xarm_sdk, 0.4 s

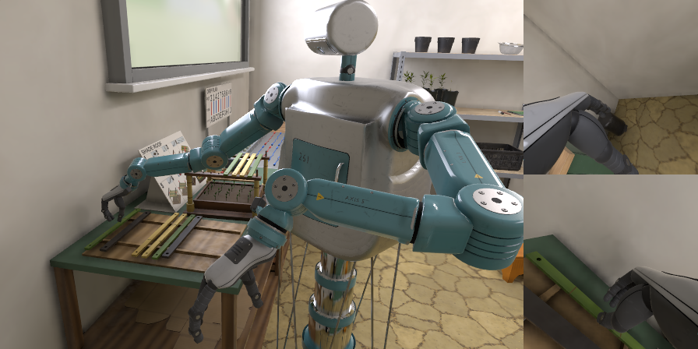R 463 -676 861, 0 0 -100, 67 -74 1, 21, tips 15 29 124, 21 65 125, 4 65 126. L 515 211 1052, 0 0 -100, -100 0 0, 96, tips 15 12 123, 21 -106 124, 4 -106 125. Base. Camera 770 628 1456, -57 -76 -32, -80 60 3
right.set_servo_cartesian([462.8, -675.6, 860.6, 179.7, 0.0, 42.1])
right.set_gripper_position(185)
right.move_thumb(15.1, 28.9, 124.4)
right.move_index(21.2, 64.7, 125.5)
right.move_middle(3.9, 64.9, 125.8)
left.set_servo_cartesian([514.5, 211.2, 1052.0, 180.0, 0.0, -90.0])
left.set_gripper_position(850)
left.move_thumb(15.2, 12.0, 123.1)
left.move_index(21.2, -105.7, 124.2)
left.move_middle(4.1, -106.2, 125.3)
base.move(0.0, 0.0, 0.0)

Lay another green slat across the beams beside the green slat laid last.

right.set_servo_cartesian([463.6, -675.4, 831.7, 179.7, 0.0, 41.7])
right.set_gripper_position(189)
right.move_thumb(15.0, 28.9, 124.5)
right.move_middle(3.8, 65.6, 125.7)
left.set_servo_cartesian([514.8, 211.3, 1051.9, 180.0, 0.0, -90.0])
